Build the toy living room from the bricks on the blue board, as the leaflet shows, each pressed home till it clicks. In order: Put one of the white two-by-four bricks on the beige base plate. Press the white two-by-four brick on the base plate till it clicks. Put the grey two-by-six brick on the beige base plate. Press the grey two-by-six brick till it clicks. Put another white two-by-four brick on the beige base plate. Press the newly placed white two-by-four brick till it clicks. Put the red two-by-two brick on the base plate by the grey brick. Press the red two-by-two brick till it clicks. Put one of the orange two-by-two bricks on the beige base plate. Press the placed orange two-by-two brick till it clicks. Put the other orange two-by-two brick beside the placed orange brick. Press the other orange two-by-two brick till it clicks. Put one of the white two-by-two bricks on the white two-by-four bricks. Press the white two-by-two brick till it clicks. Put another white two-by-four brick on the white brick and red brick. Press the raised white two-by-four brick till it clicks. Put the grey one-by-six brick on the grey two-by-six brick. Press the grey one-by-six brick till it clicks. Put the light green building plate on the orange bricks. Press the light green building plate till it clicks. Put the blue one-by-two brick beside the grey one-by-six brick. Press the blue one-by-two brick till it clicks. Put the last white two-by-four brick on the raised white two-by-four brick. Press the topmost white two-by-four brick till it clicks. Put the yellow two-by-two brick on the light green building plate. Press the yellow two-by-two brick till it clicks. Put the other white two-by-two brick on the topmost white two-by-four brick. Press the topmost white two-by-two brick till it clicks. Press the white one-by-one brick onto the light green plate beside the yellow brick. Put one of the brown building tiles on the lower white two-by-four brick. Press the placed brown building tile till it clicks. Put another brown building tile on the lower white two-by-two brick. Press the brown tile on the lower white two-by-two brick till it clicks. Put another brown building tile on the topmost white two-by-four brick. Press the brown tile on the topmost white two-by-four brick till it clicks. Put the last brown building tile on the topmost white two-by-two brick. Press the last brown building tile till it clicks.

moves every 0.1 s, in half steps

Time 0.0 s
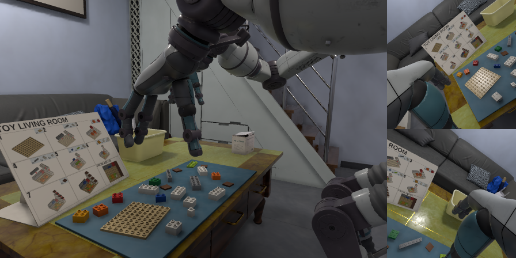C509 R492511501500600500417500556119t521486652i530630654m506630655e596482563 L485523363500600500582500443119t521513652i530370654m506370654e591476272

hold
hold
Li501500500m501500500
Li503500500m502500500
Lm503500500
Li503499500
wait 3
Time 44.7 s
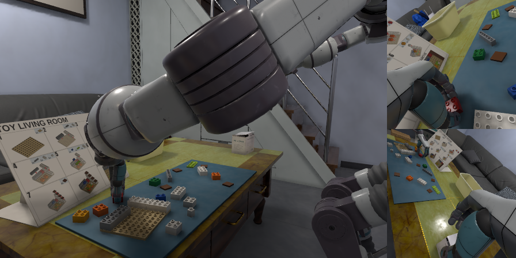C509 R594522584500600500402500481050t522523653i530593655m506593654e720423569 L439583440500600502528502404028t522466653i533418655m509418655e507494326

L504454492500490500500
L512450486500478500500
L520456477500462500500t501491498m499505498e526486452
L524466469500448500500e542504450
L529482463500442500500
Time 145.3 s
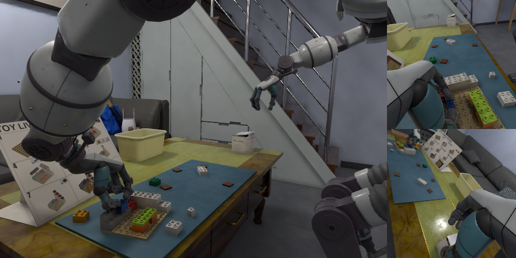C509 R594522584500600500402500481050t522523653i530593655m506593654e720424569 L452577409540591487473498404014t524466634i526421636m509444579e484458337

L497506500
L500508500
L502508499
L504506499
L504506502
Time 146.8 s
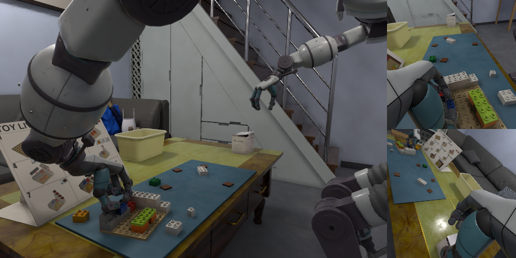C509 R594522584500600500402500481050t522523653i530593655m506593654e720423569 L451578410540591487473498404015t524467634i526420636m509444579e484459337

L500496500t500503500i499495500m500501504
L500488500t500504499i499494499m500502508
L500480500501500502500t500497499i500503499m500502513
L502482499504500512500t500492500
L502490499509502521500t500488500i501505500e513474460
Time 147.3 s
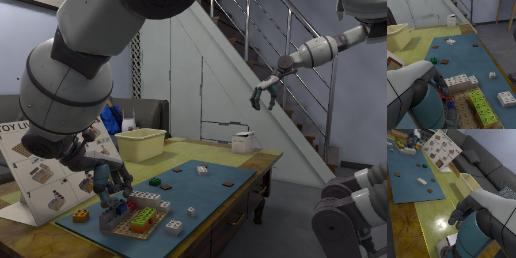C509 R594522584500600500402500481050t522523653i530593655m506593654e720423569 L451575410537592488473498404014t524467634i526419635m509446591e485457334

L503496498511502527500t500495500i500504501
L503496498510502530500t500500499i500504501
L505500496511502532500t500502500
L503500498511502532500t500499500
L505502496510502530500t500497500
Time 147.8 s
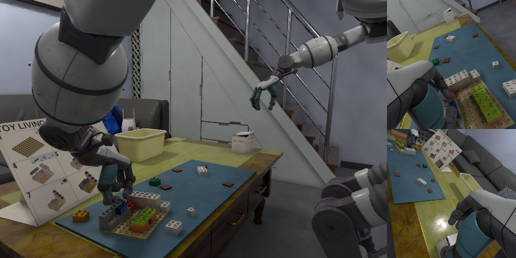C509 R594522584500600500402500481050t522523653i530593655m506593654e720423569 L451575409512599495471499404007t524462633i526424636m509446592e490452322

L503500498509502526500t500500499i500502499
L502504499508502517500t501497498i501505498m500500498
L500508500503500508500t500498500i500501499m500500501
L500514500t500497500i500502499m500499500
L500514500t500499501i500498501m500500501e494502509
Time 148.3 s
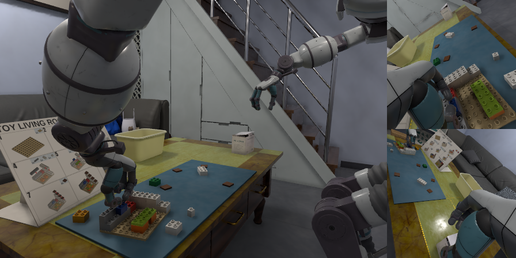C509 R594522584500600500402500481050t522523653i530593655m506593654e720423569 L451576409499600500471499404002t524459633i527427635m509446592e493451317

L500512500
L500510500
L502516499i500498501
L503520498i499497501
L503522498i499497502
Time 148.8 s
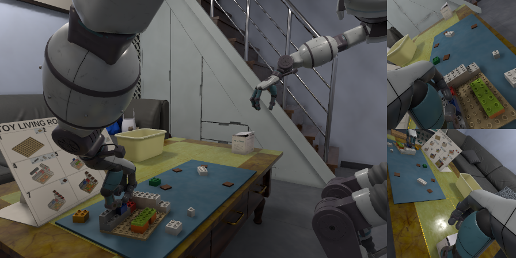C509 R594522584500600500402500481050t522523653i530593655m506593654e720423569 L451578409499600500471500404001t524458632i527427633m509446593e493452319

L503526498t500501502
Li499497503
Lt501498501i500500502m500500499
Lt501495499i500503500m500500496
Lt501493498i501505499
Lm500500496
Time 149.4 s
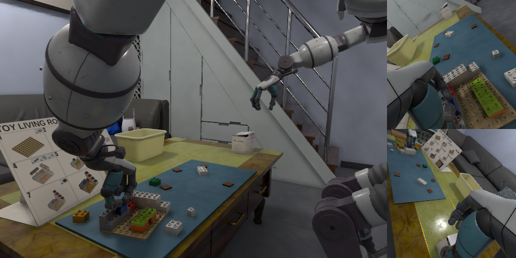C509 R595522584500600500402500481050t522523653i530593655m506593654e720423569 L451578410499600500471500404000t524456630i527428632m509446589e493452319

L503516498t501496500i500503500
L501502494t500503503i499498503m500500501
L500490493t500507504i499494504m500500503
L499478496t500509504i499493504m500501504
L499464498i499494503m500500503
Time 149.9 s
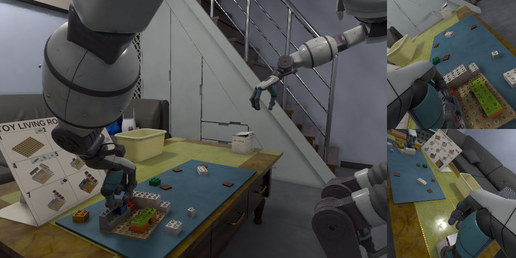C509 R594522584500600500402500481050t522523653i530593655m506593654e720423569 L451577409499600500471500404001t525457632i527426634m509446590e493451318

L500452500i499497501m500499503
L500452500e505474484
L500462500e501480492
L500476500500500497500i500501500e502486493
hold
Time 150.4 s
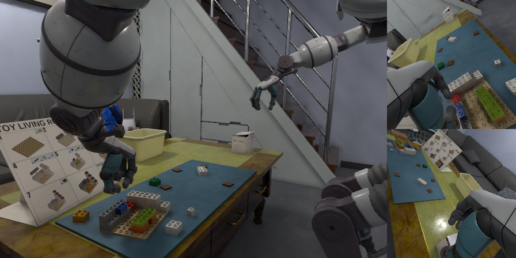C509 R594522584500600500402500481050t522523653i530593655m506593654e720423569 L451567409500600500471500404006t525461633i526423635m509445593e495446314

hold
hold
hold
Lt500501501i500498502
Lt500508509i498487512m499500512
Lt500528520i499470519m498483541
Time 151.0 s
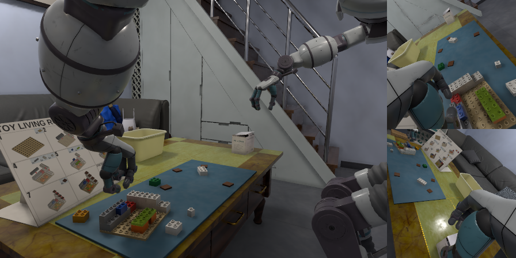C509 R594522584500600500402500481050t522523653i530593655m506593654e720423569 L451566409500600500471500404014t525465638i525416644m508446600e495446314

Lt499543518i503455515m499455556
Lt498542510i508461506m501430547
Lm502448523
Lt498511498i506492498m502469503
Lt499505499m501485499
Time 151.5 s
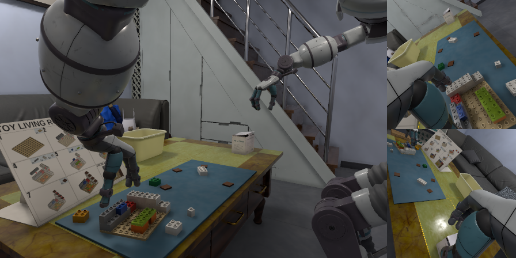C509 R594522584500600500402500481050t522523653i530593655m506593654e720423569 L451566409500600500471500404115t522511653i533373654m509378655e495446314

Lt499503499
Lm500494500
hold
L500498500t500494501i500498499m500501500
L501484502t500490501i500501499m500505500
L501468504500502500500t500488501i500504499m500508500
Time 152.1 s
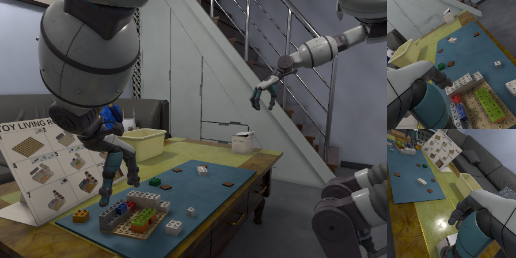C509 R594522584500600500402500481050t522523653i530593655m506593654e720423569 L451565409500600500471500404113t522509653i533378656m509371654e495446314

L508458517500506500500t500489500i500505498m500510500
L520460533500510500500t499489500i500505498m500511500
L532470551500516500500t499489500i500505499m500511500
L536482563500520500500t500489500i500507500m500511500e479498531
L546492580499526498500t500488500i500510500m500511500e466502554
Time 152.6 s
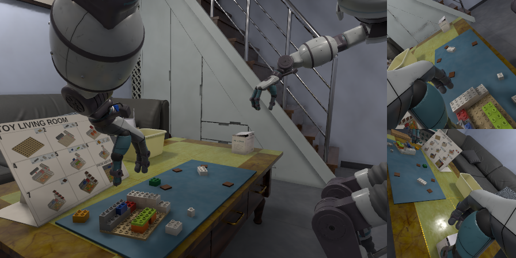C509 R594522584500600500402500481050t522523653i530593655m506593654e720423569 L456557419500600500461500408084t521491653i533387655m509388654e493444316

L555498599499530498500t500488500i500511500m500511500e459508569
L565506609500534497500t500489500i500511500m500512500e456518584
L565510612502536499500t500492500i500511500m500512500e456520591
L565512612502536499500t500499500i500511500m500506500e458522600
L565514612500534500500t500499500i500505500m500504500e462524605
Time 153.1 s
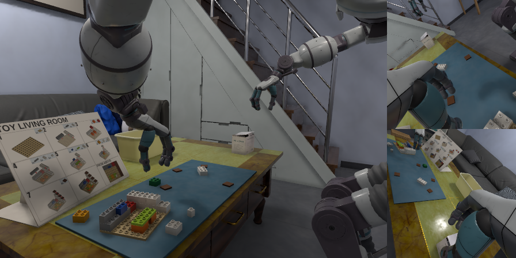C509 R594522584500600500402500481050t522523653i530593655m506593654e720424569 L472558445501600500436501423053t521478653i533404655m509405654e482448337

L563512613500534500500t500499500i500504500m500503500e466524611
L565512612502536499500i500501500e471524617
L566512613502536499500t500501500m500501500e476524621
L566514610502534499500t500501500e483526623
L566514610500534500500t500494499i500504499m500503499e491530627
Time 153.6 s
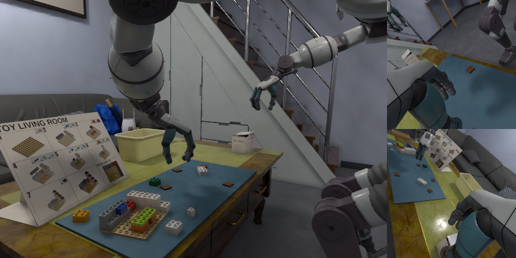C509 R594522584500600500402500481050t522523653i530593655m506593654e720424569 L488562474502600500415502447051t521478653i533407655m509407654e475454367

L565512612500536500500t500499500i501501500m500501500e499528631
L565516609502534499500t500498500i500501500e505528632
L562518604502532499500t500501501i500499501e512526629
L551520587500528500500e518524609
L540518570501522502500e519522588
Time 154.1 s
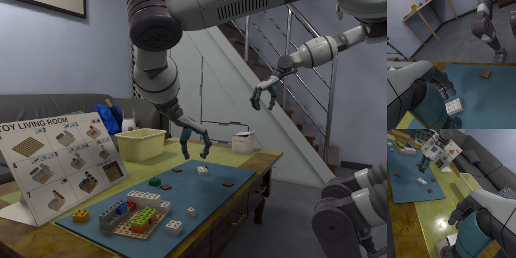C509 R594522584500600500402500481050t522523653i530593655m506593654e720423569 L503566500503600500404503473047t521476653i533408655m509408654e477461399

L530522553501516502500e518522567
L524526542502514499500e520522555
L517532529
L509532518501504502500
L504526505
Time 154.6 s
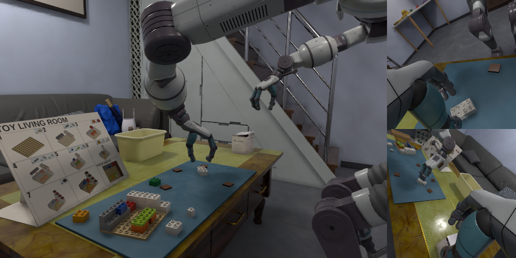C509 R594522584500600500402500481050t522523653i530593655m506593654e720423569 L509573510503600500401503483047t521476654i533408655m509408654e481467412

hold
hold
L500498500500500500500
hold
L502504499
L505516494
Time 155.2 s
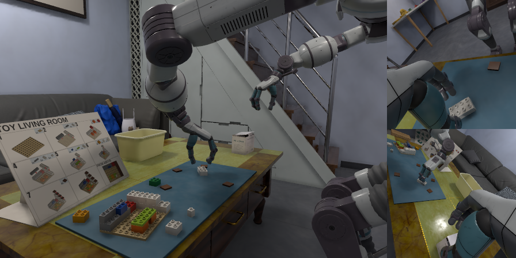C509 R594522584500600500402500481050t522523653i530593655m506593654e720423569 L509574510502600500401502484047t521476654i533408655m509408654e482468412

L508526491500502500500t500497499i500503499m500502500
L507530492t500496499m500501500
L505530496t500499500i500502500
L502530499i500499500e506512508
L500524500t500497500i500501500m500502500
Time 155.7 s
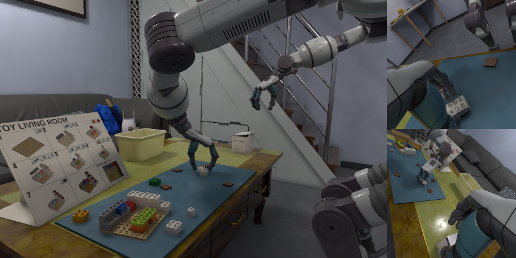C509 R594522584500600500402500481050t522523653i530593655m506593654e720423569 L510582508503600500401503485043t521474653i533411655m509409654e483472413

Lt500498500i500502500
L500504500t500495500i500504500m500505500
Lt500496500i500504500m500505500
Lt500496500i500505500
Lt500496500i500504500m500505500
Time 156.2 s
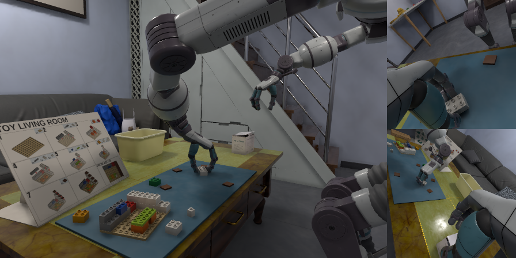C509 R594522584500600500402500481050t522523653i530593655m506593654e720423569 L510583509502600500401502485033t521468653i533415654m509415654e484473414

Lt500496500i500504500m500505500
Lt500496500i500505500
Lt500499500i500501500m500500499
Lt500495498i500501499m500501499
Lt501491498i500503499m500503499
Lm500504499
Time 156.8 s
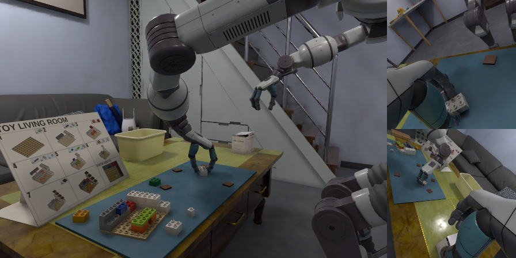C509 R594522584500600500402500481050t522523653i530593655m506593654e720423569 L510583509502600500401502485028t522466653i534417654m509417654e484473413

L500492500i499505499
L500474500t500492498m500505499
L499456498500498500500i499505499
L494442492500496500500e480462477
L489440483500492500500e477458467
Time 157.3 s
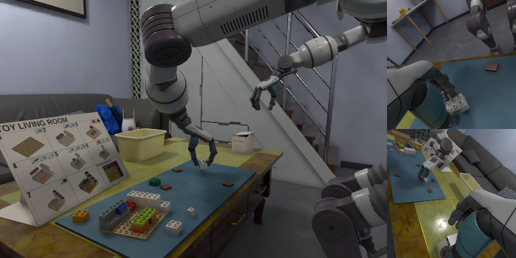C509 R594522584500600500402500481050t522523653i530593655m506593654e720423569 L509574507502600500402502483027t521466653i533418655m509418655e481468411

L481446472500490500500e476462453
L474456457499484498500e478468434
L462462441499478498500e477468414
L450468425502470499500e479468393
L441478406502464499500e484472374
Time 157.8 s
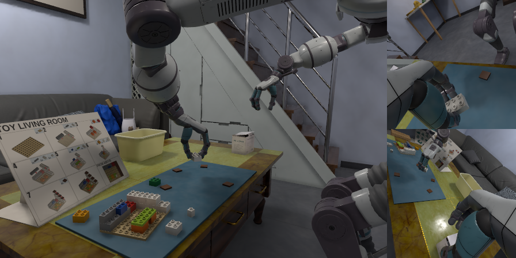C509 R594522584500600500402500481050t522523653i530593655m506593654e720423569 L500564493502600501407502464027t521466653i533418655m509418655e475459392

L432486394500458500500e492474360
L427492387499456498500e502480358
L428498386499456498500e510480362
L428500386500456500500e518480365
L428500386500454500500e525478371
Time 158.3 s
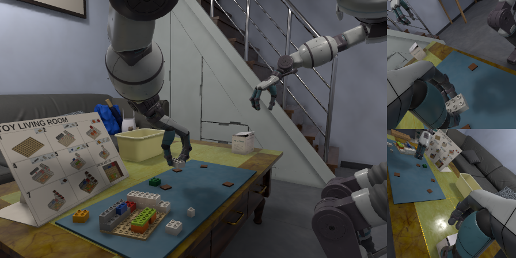C509 R594522584500600500402500481050t522523653i530593655m506593654e720423569 L483562465501600501427502431027t521466653i533418655m509418655e476453357

L427498387500454500500e531478379
L428498389500456500500e535480388
L430502392500458500500e538482395
L438506402500462500500t501491498e536486412
L448508419500468500500e530490434
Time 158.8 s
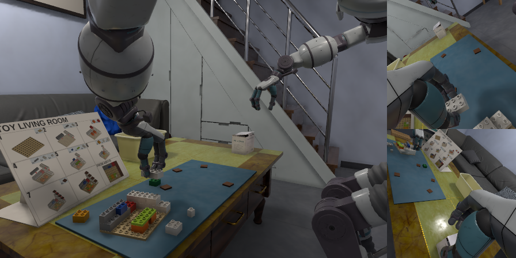C509 R594522584500600500402500481050t522523653i530593655m506593654e720423569 L466563438501600502457502410027t521466653i533418655m509418655e485448330

L460510437500476500500e525496451
L468516451501482502500e517498467
L475522461501486502500
L485528477500490500500
L493528488500494500500
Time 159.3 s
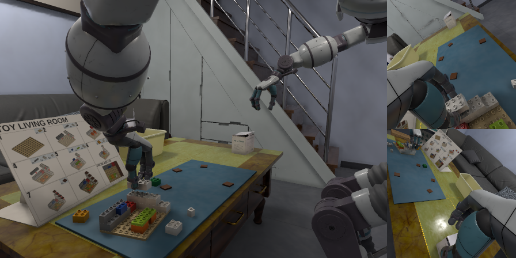C509 R594522584500600500402500481050t522523653i530593655m506593654e720423569 L460568428501600502470503405027t521466653i533418655m509418655e490449322

L498518497
hold
hold
hold
L499504498
L499508498501500502500
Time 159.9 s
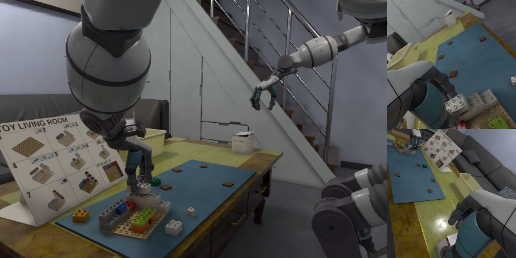C509 R594522584500600500402500481050t522523653i530593655m506593654e720423569 L459570427500600503470503405027t521466653i533418655m509418655e490450322

L499510498
L500508500
L500508500
L500508500
L502506499
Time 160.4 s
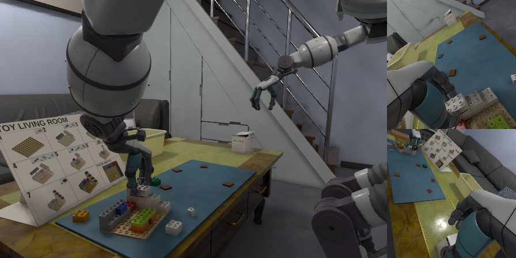C509 R594522584500600500402500481050t522523653i530593655m506593654e720423569 L459571428500600503471503404027t521466653i533418655m509418655e490451323

L504504499
L503504500
L501504504
L497504502
L493504498
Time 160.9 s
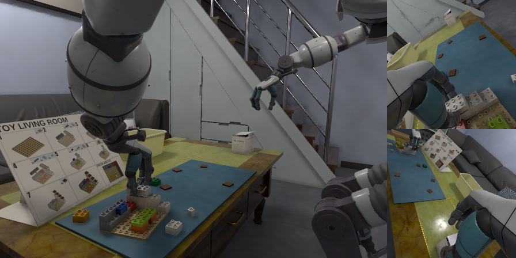C509 R594522584500600500402500481050t522523653i530593655m506593654e720424569 L459571428500600503471503404027t522466653i533419654m509419655e490451323

L498504494
L501504494t501493499i500503500
Lt500498500i500501500m500502500
L500504500t500501500i500501500m500501500
Lt500501500i500500499m500499500
L500500500t500501500i500499500
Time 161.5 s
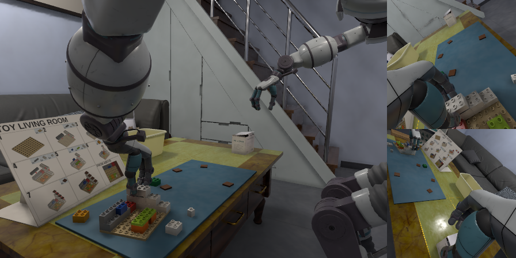C509 R594522584500600500402500481050t522523653i530593655m506593654e720424569 L459572428500600503470503405030t521467653i534418655m509418655e490451322

L503484498499500498500t500501500i500499500m500499500
L506470498t500499500i500501500m500502500e501478492
L504468499497500500500i500503500
L502478499i500502500m500501500
L500492500499500498500
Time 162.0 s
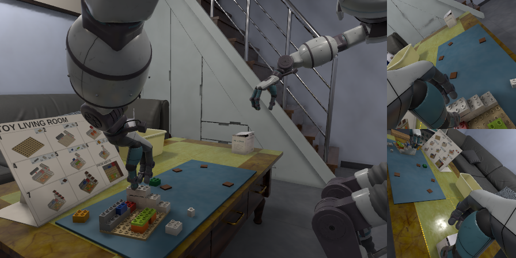C509 R594522584500600500402500481050t522523653i530593655m506593654e720423569 L460566427500600502470502404028t521467653i534418655m509418655e490448321

L500498500i500499500
hold
Lt500499500i500503499m500503499
Lt500495500i500506500m500506500
hold
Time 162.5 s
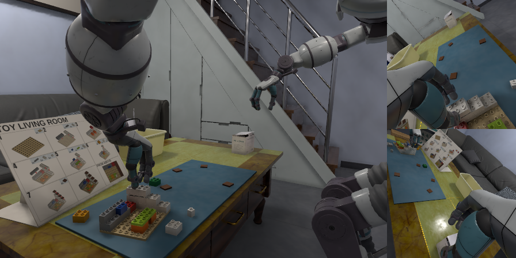C509 R594522584500600500402500481050t522523653i530593655m506593654e720423569 L460566427501600502471502404022t522464653i534422655m509422655e490448321

Lt500496500i500504500m500505500
Lt500496500i500503500
Lt499500500i500501500
Lt500496499i500503499m500503499
Lt500498500i500501500m500501500
Lt500498500i500501500m500501500
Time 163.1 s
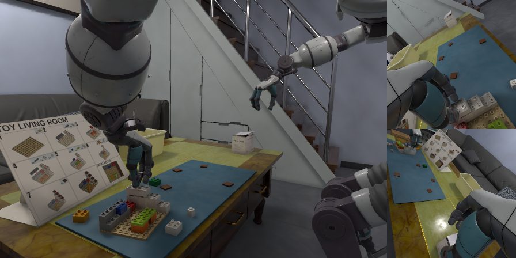C509 R594522584500600500402500481050t522523653i530593655m506593654e720423569 L460566427501600502471502404012t522459653i534426654m509427654e490448321

Lt500496499i499502499m499502499
L500502500t500501500i500499500m500499500
L500506500t500500501i500499500
L500508500
L500510500
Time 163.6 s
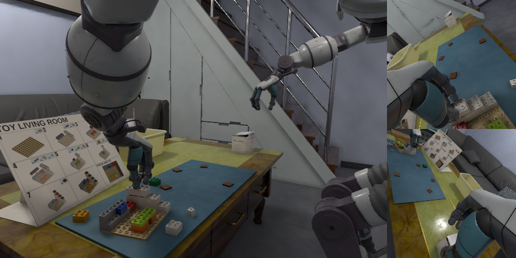C509 R594522584500600500402500481050t522523653i530593655m506593654e720423569 L460567427501600502470502404012t521459654i533426654m509427654e490448321

L500512500
L500518497
L500520497t500500499
L502524496m500498502
L501526494
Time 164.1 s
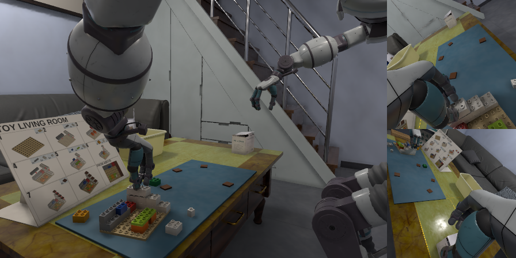C509 R595522584500600500402500481050t522523653i530593655m506593654e720423569 L460568428500600503470503405013t521460653i533426654m509427652e490449322

L501530492
L501536492t501497499m500497502
L501540492t501493499i500502500m500499502
L501542492m500498502
L501540492
hold
